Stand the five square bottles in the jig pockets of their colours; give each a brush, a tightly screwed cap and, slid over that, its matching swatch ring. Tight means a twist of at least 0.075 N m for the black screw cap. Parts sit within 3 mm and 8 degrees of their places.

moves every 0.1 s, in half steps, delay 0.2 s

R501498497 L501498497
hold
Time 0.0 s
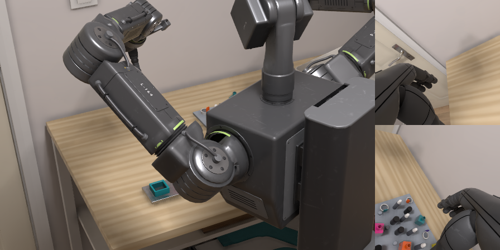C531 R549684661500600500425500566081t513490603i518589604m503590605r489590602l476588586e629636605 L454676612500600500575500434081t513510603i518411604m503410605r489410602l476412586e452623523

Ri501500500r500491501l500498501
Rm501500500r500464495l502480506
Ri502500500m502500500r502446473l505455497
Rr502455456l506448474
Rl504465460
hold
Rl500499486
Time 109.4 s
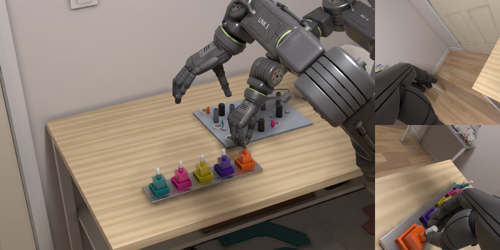C531 R530730608500600500424500436004t512530604i520546605m505546606r492535550l482534546e602659665 L503648525500600500600500502081t513510603i518411604m503410605r489410602l476412586e553609454

hold
R502500499t501503500i500499500m500499500
Rt500501500i500501500m500500501
Rt500499500m500501500
R502498499t500499500i500502500m500502500
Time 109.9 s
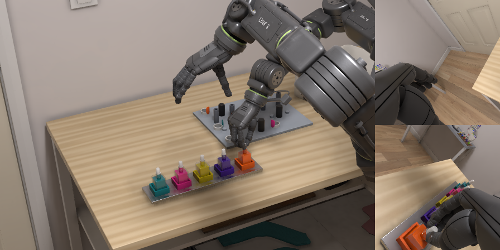C531 R530731608500600500424500436004t512529605i520546605m505545605r492535550l482534546e602660665 L503648525500600500600500502081t513510603i518411604m503410605r489410602l476412586e553609454

R502492499t500498499i500503500m500504500
R503484501t500497499i500503500m500504500
R505472504t500495500i500507500m500509500r500500502l500500501
R507464512500498500500t500497500m500507500r500499503
R516462542t501498500r500498503l500500501
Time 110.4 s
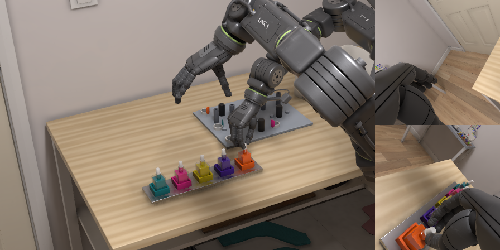C531 R530730608500600500424500436010t512526604i520549605m505549605r492535550l482534546e603659666 L503648525500600500600500502081t513510603i518411604m503410605r489410602l476412586e553609454

R525466576500496500500r500499503l500500501
R536476605500494500500l500500501e590506520
R542486619500494500500t500497500i500503500m500503500l500500501e592514517
R544494623500492500500t500495500i500505500m500504500r500500501l500500501e586514511
R543498624l500500501
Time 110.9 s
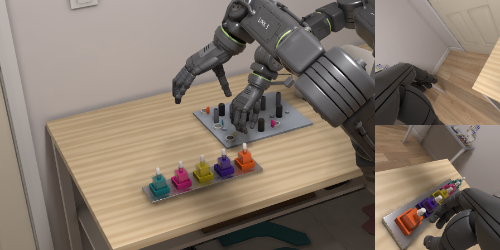C531 R534723620500600500425500434019t513524604i520555605m505555605r492534555l482534548e613659668 L503648525500600500600500502081t513510603i518411604m503410605r489410602l476412586e553609454

R543504624500492500500l500500501
R541508622
R538522608500494500500
R532532588502494499500
R521538558
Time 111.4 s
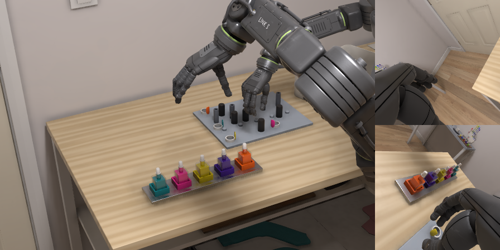C531 R543724645499600499428499430028t512519604i520560605m505559605r492534555l482533549e629662669 L503648525500600500600500502081t513510603i518411604m503410605r489410602l476412586e553610454

R510538529
R505528509
hold
hold
hold
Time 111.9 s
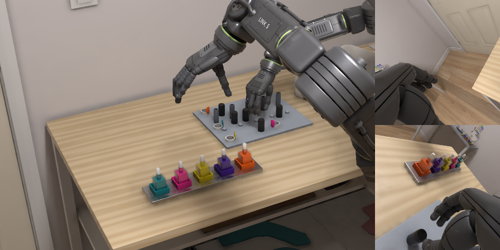C531 R546731655500600500430500429028t512519604i520560605m505559605r492534555l482533549e631665669 L503648525500600500600500502081t513510603i518411604m503410605r489410602l476412586e553610454

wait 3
R501498497
hold
hold
R501506497
R501518497
R501530497
R501536497
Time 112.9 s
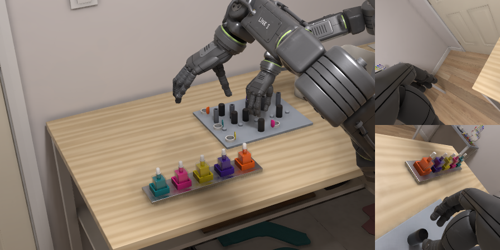C531 R546732655500600500430500429028t512519604i520560605m505559605r492534555l482533549e631665669 L503648525500600500600500502081t513510603i518411604m503410605r489410602l476412586e553610454

R501534497
R502528499
R502520499
R502514499t500502501i500498500m500497500l501499501
R501508497t500504501i500495500m500495500e491498501
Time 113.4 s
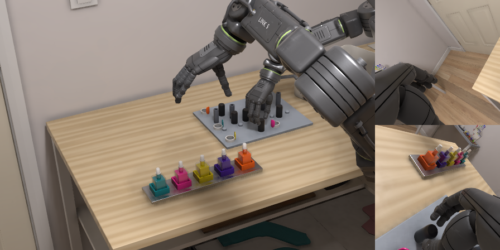C531 R546738655500600500430500429028t512519604i520560605m505559605r492534555l482533549e629667669 L503648525500600500600500502081t513510603i518411604m503410605r489410602l476412586e553610454

R501506497m500495500e496494500
Rt500506500i500495500m500495500
R502500499t500506500i500495500m500495500
Rt500506500i500495500m500495500
Rt500501499i500495500m500500499
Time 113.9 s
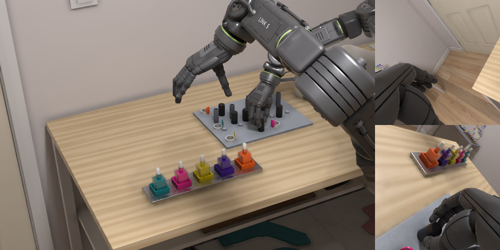C531 R546740655500600500430500429018t513524605i520554605m505554606r492533555l483533550e628666669 L503648525500600500600500502081t513510603i518411604m503410605r489410602l476412586e553609454

Rt500506498i500499499m500498498
Rt501511497i499497499m500496498r500501498l500500498
R501488497t501514496i499497498m500494498r500500497
R501468497t501510498m500495499
R501438497m500495498r500500498l501500498
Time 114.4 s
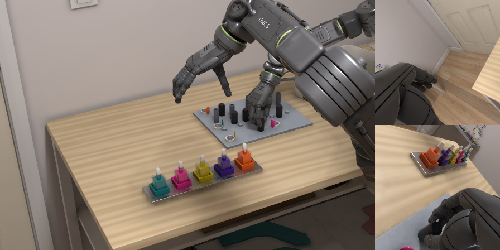C531 R546740655500600500430500429015t513526605i520553605m505553605r492534555l482533549e628666669 L503648525500600500600500502081t513510603i518411604m503410605r489410602l476412586e553609454

R500404496i499495499r500500498
R482396478500498500500t501510497r500500498l501500498
R454416451500494500500t501511497m500495498r500500498l500500498
R427444423500490500500t501512496i499495498m500494498r500500498l500500498e419474498
R410468405500486500500i499494498r500500498l500500498e395472493
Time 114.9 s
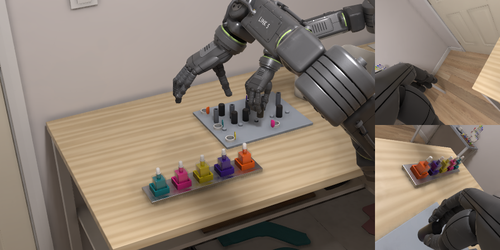C531 R545726653500600500430500429014t513526605i520553605m505552605r492534551l483533546e631664669 L504648525500600500600500502081t513510603i518411604m503410605r489410602l476412586e553609454

R403480398500486500500r500500498l500501498e381474486
R402486396500486500500t501512496r500501498e379480478
R403488395498486501500e375484468
R403490395498486501500l500501499
R403490395499486503500
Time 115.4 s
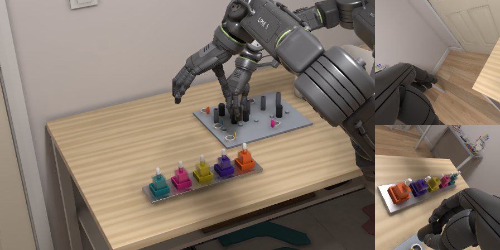C531 R526720635500600500437500423014t513526604i520553605m505552605r492534548l482534544e612659668 L503648525500600500600500502081t513510603i518411604m503410605r489410602l476412586e553609454

R402490396499486503500r499501499
R402490396501486502500
R402490396500486500500e383504423
R403490395500486500500e387508414
R402490396499486503500e394510406
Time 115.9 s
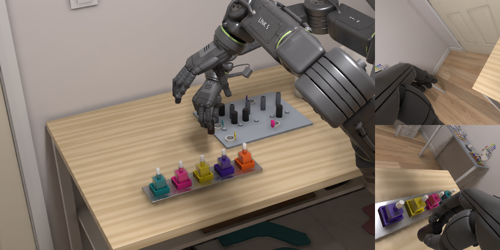C531 R506718615500600500445500417014t513526604i520553605m505552605r491535547l482534543e588658659 L503648525500600500600500502081t513510603i518411604m503410605r489410602l476412586e553610454

R402492396499486503500e395520393
R402494396499486503500e401526380
R407500400499486503500e406534368
R412506406499488503500e415536355
R429514421499490503500
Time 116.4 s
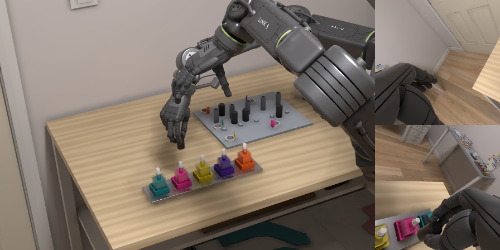C531 R485717594501600500454500411014t513526604i520553605m505552605r491535547l482534543e565660640 L503648525500600500600500502081t513510603i518411604m503410605r489410602l476412586e553609454

R449518442499492503500
R470518467
R486512485
hold
hold
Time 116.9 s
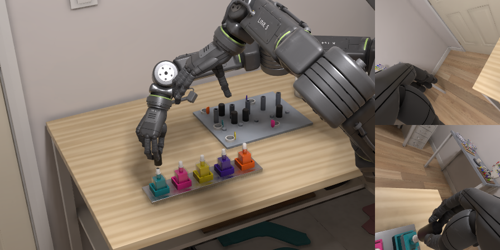C531 R472719581500600499459500409014t513526604i520553605m505552605r491535547l482534543e553667615 L503648525500600500600500502081t513510603i518411604m503410605r489410602l476412586e553609454

hold
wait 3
R507500503
R508500505
hold
R507498503
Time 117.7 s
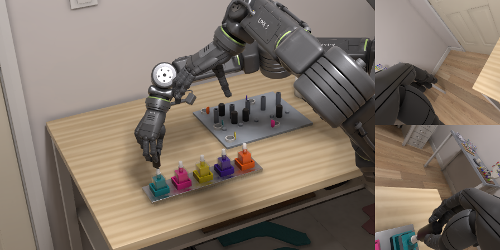C531 R472720581500600500459500409014t513526604i520553605m505552605r491535547l482534543e552668613 L503648525500600500600500502081t513510603i518411604m503410605r489410602l476412586e553609454

hold
hold
hold
R507502500
R508508502
R508514502
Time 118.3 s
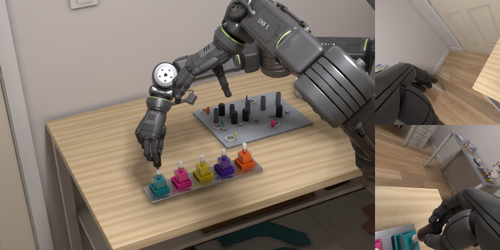C531 R472720581500600500459500409014t513526604i520553605m505552605r491535547l482534543e552668614 L503648525500600500600500502081t513510603i518411604m503410605r489410602l476412586e553609454

R507518503
R505524501
R504526500
R504524500
R503518501
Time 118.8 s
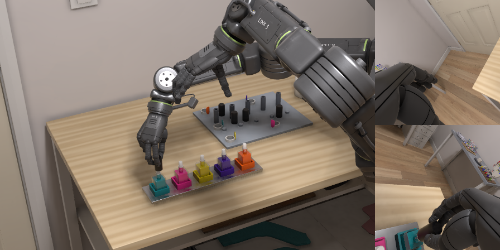C531 R473724581500600500459500409014t513526604i520553605m505552605r491535547l482534543e553669615 L503648525500600500600500502081t513510603i518411604m503410605r489410602l476412586e553609454

R504512502
R504508502
hold
hold
hold
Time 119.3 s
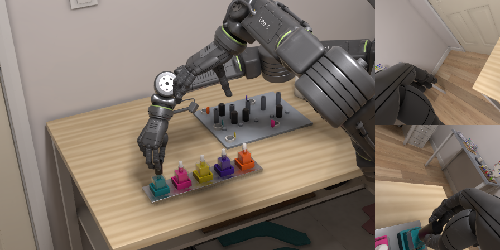C531 R473726581500600499459499409014t513526604i520552605m505552605r491535547l482534543e552671614 L504648525500600500600500502081t513510603i518411604m503410605r489410602l476412586e553609454

R503502501
R503498501
R504488500
R504480500
R504472500
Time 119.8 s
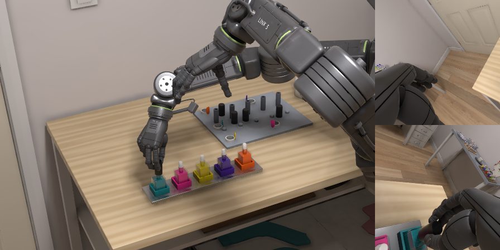C531 R473727581500600499459499409014t513526604i520552605m505552605r491535547l482534543e552671613 L503648525500600500600500502081t513510603i518411604m503410605r489410602l476412586e553609454

R505470501
R505476501
hold
hold
hold
